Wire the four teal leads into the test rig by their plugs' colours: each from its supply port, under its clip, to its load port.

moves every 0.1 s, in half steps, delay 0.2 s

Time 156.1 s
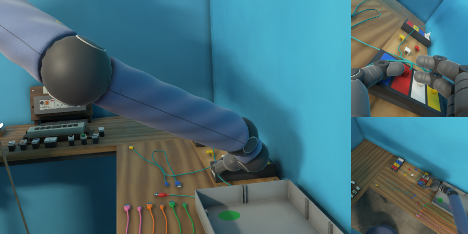C514 R538610589493528596583449522017t500480659i515520660m485519660e455523457

R497496499t500500499
R499494494
R501490484
R501482475
R498466470
R498454474498500501500t500499500i500501500m500501500
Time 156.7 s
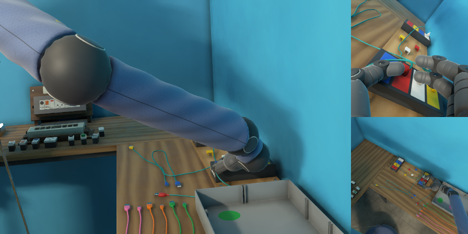C514 R538610587493528596583449522016t500480658i515518660m485519660e455523456

R497446486490500503500e505456479
R490442507481500503500e513442482
R468444539466502504500
R441452569453504504500
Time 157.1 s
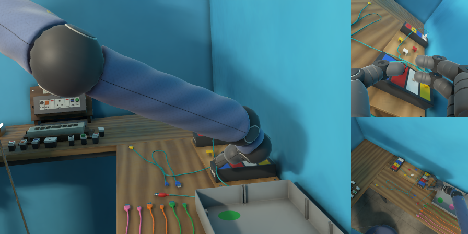C514 R538602581493531595584450523017t500479658i515519660m485519660e453516451

R422468585446506505500
R414484591445506506500
R414492596446506505500e566470567
R419494596445506503500e581470593
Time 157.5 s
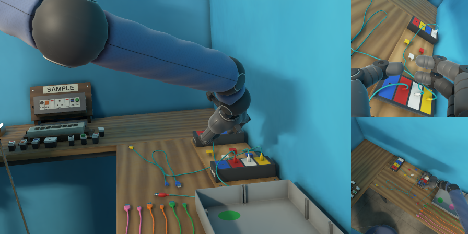C514 R528593593494557582586461533018t500479658i515519660m485520660e457504449

R422502589447508502500e584478612
R423508587452508502500e585484632
R434516577455508500500
R443530568458506501500
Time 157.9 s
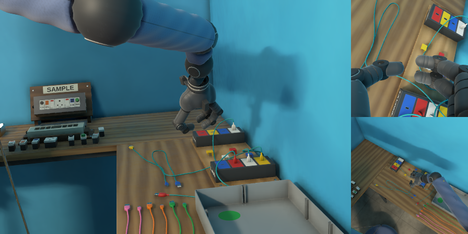C514 R512593609496581558589476539018t500479658i515519660m485520660e472499466

R448540560460506500500
R454550555460508500500
R458560549462508499500e538510662
R462562544463508499500e529504654
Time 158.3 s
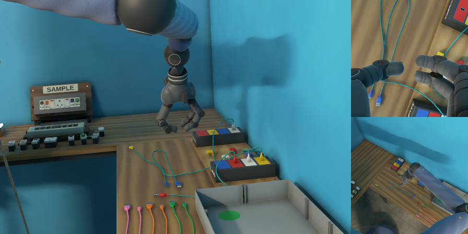C514 R498600625498596528591490539018t500479658i515519660m485520660e487498495

R473548534472506498500e521488629
R482530523481504498500e515476591
R491514509490502498500
hold
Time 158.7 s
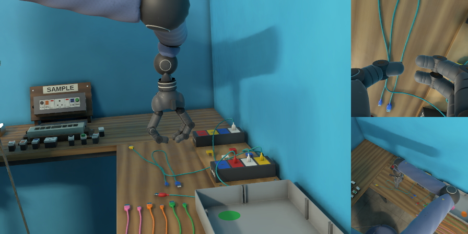C514 R491612633500600504593499536018t500479658i515519660m485520660e493498526

hold
hold
hold
hold
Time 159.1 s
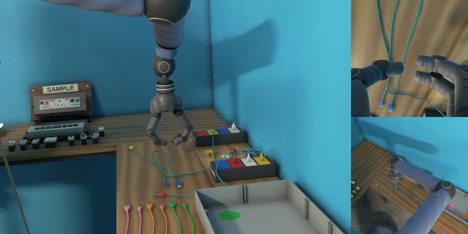C514 R490614634501600500594499535018t500479658i515519660m485520660e494496532

R496500502
hold
hold
hold
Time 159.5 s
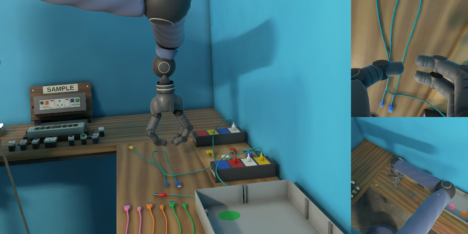C514 R490615634500600500594500535018t500479658i515519660m485520660e494496532

hold
R491516518500504500500e504488529
R486536534500508500500e503492550
R482544543500510500500e498514553
R483544538500508500500
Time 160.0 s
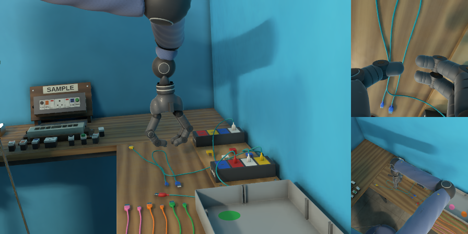C514 R489616635500600500594500534018t500479658i515519660m485520660e495495534

R489542522500504500500
R495538507
R496530502
R496520502
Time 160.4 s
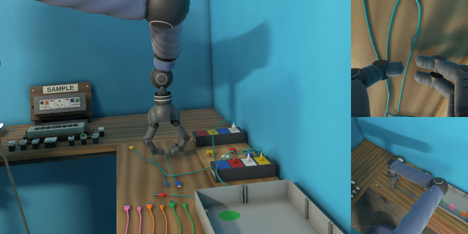C514 R487626642500600499596501529018t500479658i515519660m485520660e494499543

R496510502
Rt500500501
Ri500501501m500500501
hold
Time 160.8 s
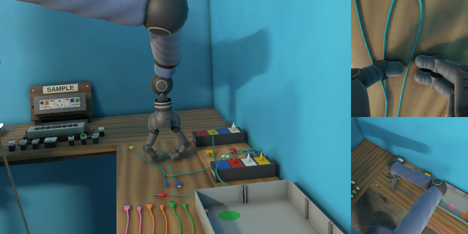C514 R487631642500600500596500529017t500479658i515519659m485519659e493502543

hold
R498502501i500501501
R498500501t500503501i500497501m500497501
Rt500504501i500496501m500496501
R496500502t500504500m500495500
Rt500504500i500495500m500495500
Rt500503500i500495500m500495500
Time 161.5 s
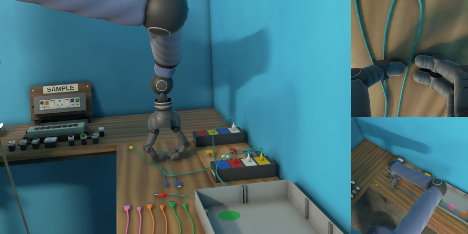C514 R487630642500600500596500529013t500482658i515517660m485517660e493502543

Rt500503500m500495500
Rt500503500i500496500m500495500
Rt500503500i500496500m500495500
Rt500504501i500496501m500496501
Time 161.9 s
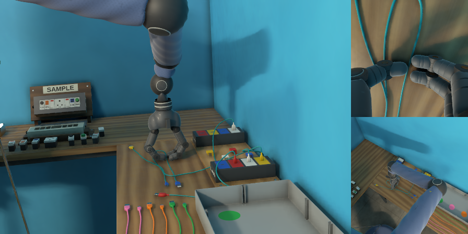C514 R487630643500600500596500529004t500485658i515512659m485512660e493502543

Ri500496501m500496501
Rt500504501i500496501m500496501
Rt500504500i500495500m500496500
Rt500505500
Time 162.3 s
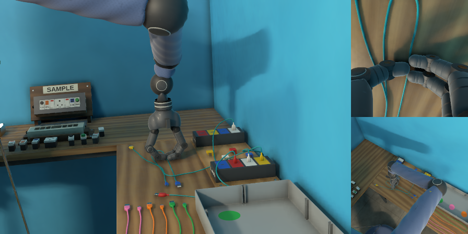C514 R487630643500600500596500529000t500489658i515508660m485507660e493502543

Rt500501499i500499499m500499499
Rt500502498i500497498m500497498
Rt500503498m500496498
hold
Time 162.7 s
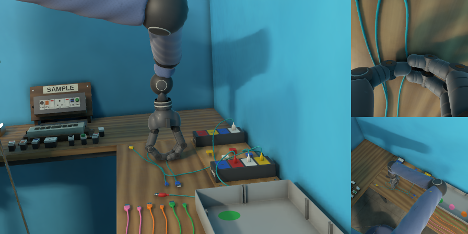C514 R486630643500600500596500529000t500491659i515506661m485505661e493502543

Rt500504498
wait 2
R502492508
R506484517
R516480535
R521484550e500490547
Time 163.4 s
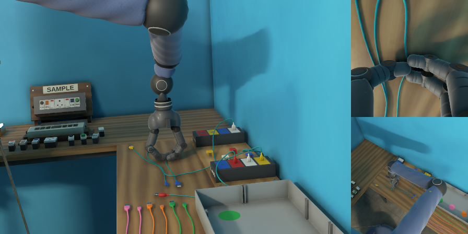C514 R487630643500600500596500529000t500491659i515505660m485504660e493502544

R522488561e497492560
R521490563499502498500e494496559
R517490563e493498560
R513492565
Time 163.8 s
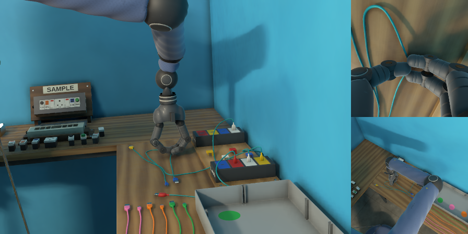C514 R491627652500600499596501529000t500491659i515505660m485504661e493500553

R510492563
R507494557
R505494545
R502496530
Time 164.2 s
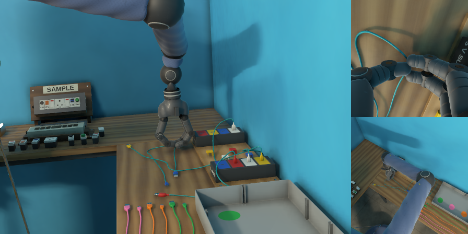C514 R495626666500600499596501528000t500491659i515505660m485504661e491500566

R500496513
hold
hold
R496498502
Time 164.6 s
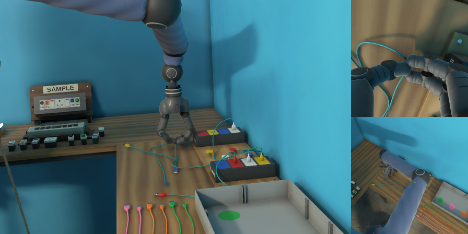C514 R496626672500600499596500528000t500491659i515505660m485504661e489500572

hold
hold
hold
hold
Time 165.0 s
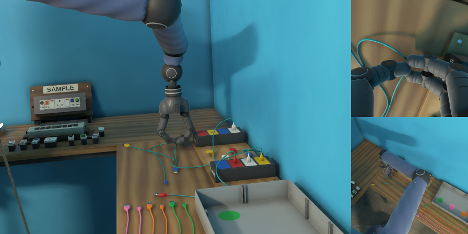C514 R495625672500600499596500528000t500491659i515505660m485504661e489500572

Rt500503498
Rt500500499i500502500m500501499
Rt500494499i500508500m500508499
Rt500489501i500513501m500513500
Rt500490500i500512500m500512500
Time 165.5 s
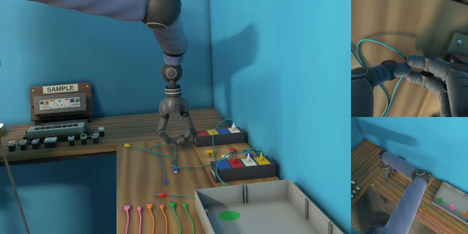C514 R495625672500600499596500528000t500491659i515505660m485505661e489500572

Rt500494500i500507500
Rt500498500
hold
Rm500502500
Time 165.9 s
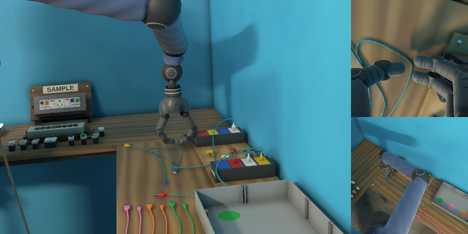C514 R495625672500600499596500528012t500481659i515516660m485516660e489500572

Rm500502501
Rm500503501
hold
Rm500503501
R501490502
R501480502m500503501
R498466501e505480497
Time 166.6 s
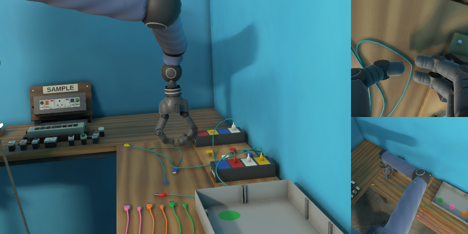C514 R495625672501600499596500528015t500480659i515518660m485518660e489500572

R496456500t500499500i500502500m500501500e507472496
R498448496e509468491
R503446483500494500500i500501500m500499500
R515450445500468500500
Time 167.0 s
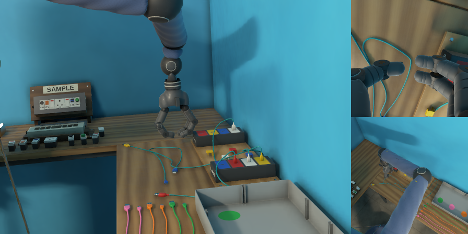C514 R496618672501600500596500528017t500480659i515519660m485520661e491496571

R527458408498438501500
R535478383498424501500e522450399
R535496376499422503500e516460395
R534508377499422503500e511466402
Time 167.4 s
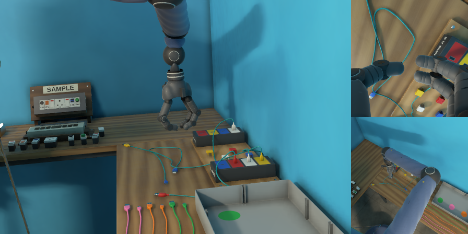C514 R500609659501600500583499556017t500480659i515519660m485519660e495487560

R535514381498424501500
R532518387498426501500
R530518392498430501500
R522514419498448501500e498484447
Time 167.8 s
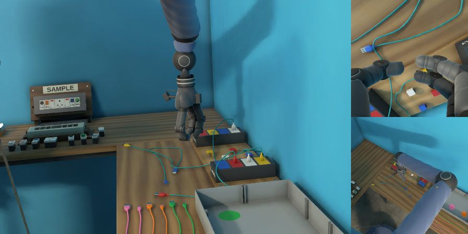C514 R508611632501600500540500592017t500479659i515519660m485519660e497479538

R514510448498466501500
R504504478498482501500
hold
hold
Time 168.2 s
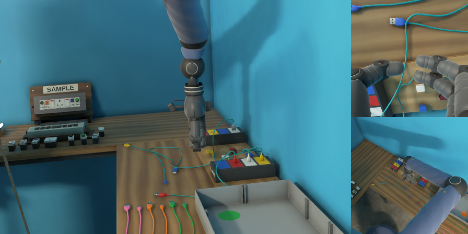C514 R512615617500600500507500600017t500479659i515519660m485519660e497475524

hold
R498496501
R498494501
R500494500
hold
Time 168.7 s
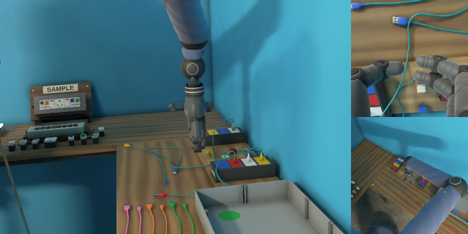C514 R513615616500600499506501600017t500479659i515519660m485519660e497475524

hold
hold
R479514502500494500500
R461532502500488500500
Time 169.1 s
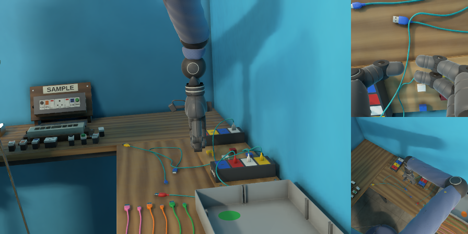C514 R513614616500600499506501600017t500479659i515519660m485519660e497474523

R454542501500484500500
R460540500500486500500
R473536500499490498500e499522512
R485532501e499518512
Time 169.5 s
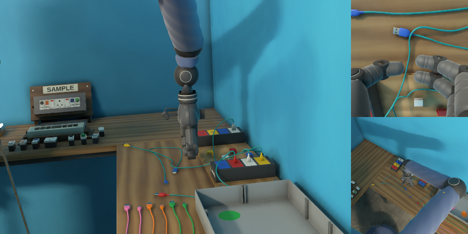C514 R506621616500600500497500600017t500479659i515519660m485519660e496478524

R492528502500498500500
R496524500
R498514501
hold
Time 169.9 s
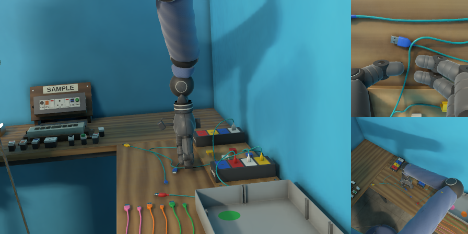C514 R503629616500600499494501600017t500479659i515519660m485519660e496482526

hold
Rt500504500i500496500m500495500
Rt500505500i500495500
R498498501t500505500i500495500m500494500
Rt500504500i500495500m500494500
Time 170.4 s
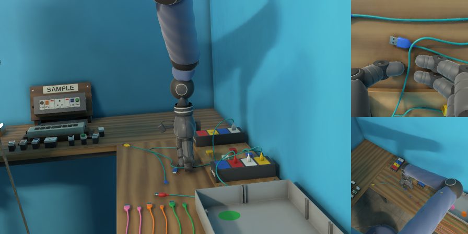C514 R503630617500600499494501600016t500480659i515519660m485518661e496484526

Rt500503500i500495500m500494500
Rt500503500i500495500m500494500
Rt500504500i500495500
Rt500504500i500496500
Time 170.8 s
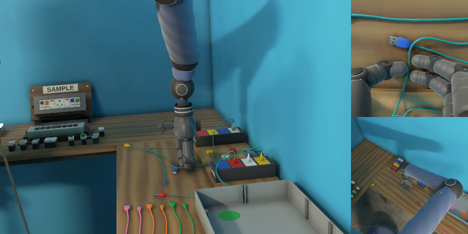C514 R503630617500600499494501600005t500485659i515513660m485512661e496484526

Rt500504500i500495500m500495500
Rt500505500i500495500
Rt500505499m500496499
Rt500506499i500496499
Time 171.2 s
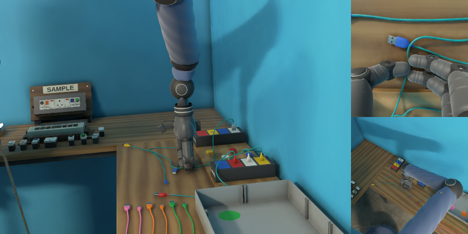C514 R503630616500600499494501600000t500490659i515507660m485507661e496484526

Rt500502498i500497498m500496498
Rt500504496i500496497m500495497
hold
Ri500496498
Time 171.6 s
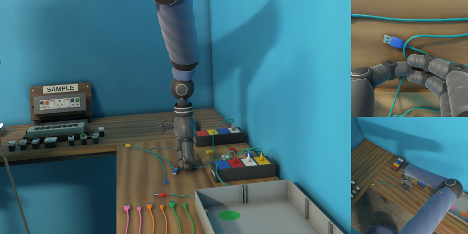C514 R503630616500600499494501600000t500492660i515506661m485505662e496484526

Rt500505497
R498490501
R499478498
R498466492
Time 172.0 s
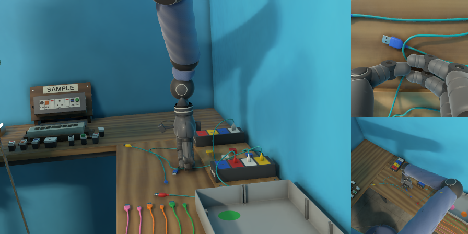C514 R503630616500600499494501600000t500491660i515505660m485505661e496484526

R496456479
R493462465500502500500
R490480449500504500500e495482451
R487494444500504500500
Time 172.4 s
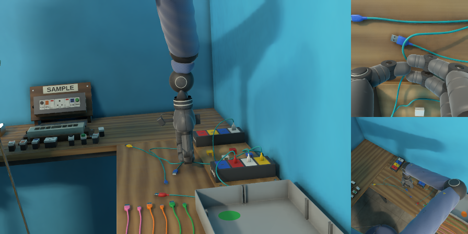C514 R503623613501600500494500600000t500491660i515505661m485505661e496480523

R486496442
R485508449498502501500
R489524461
R493532474500502500500
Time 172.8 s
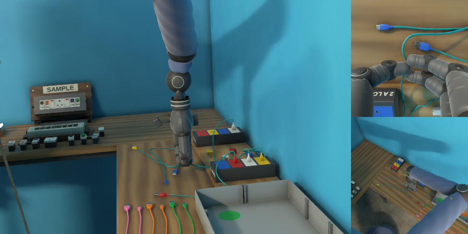C514 R501622601501600500496500600000t500491660i515505661m485505661e495477511

R496524488
R496514497
hold
hold
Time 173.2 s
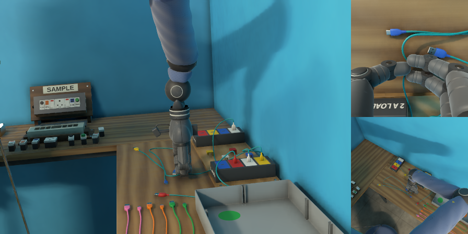C514 R500628596500600500497500600000t500491660i515505661m485505661e493481506

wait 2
Rt500503497i500498498m500497498
Rt500497498i500505499m500504499
Rt500491499i500511500m500511499
Rt500490500i500513500m500513500
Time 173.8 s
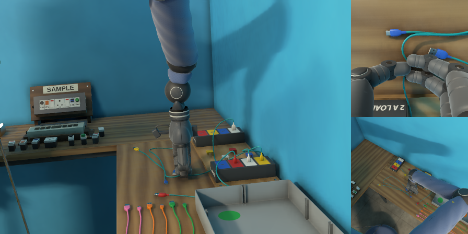C514 R500628596500600500497500600000t500491659i515505660m485505661e493481506

hold
hold
hold
Rm500501500
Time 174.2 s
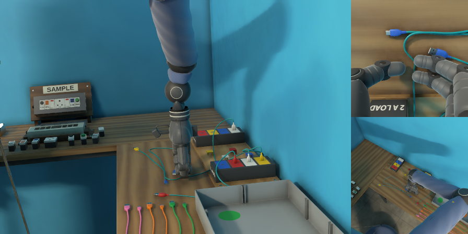C514 R500628596500600500497500600014t500481659i515517660m485517660e493481506

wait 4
R498492501
R498486501
R498472501e501484497
R496460502e502472495
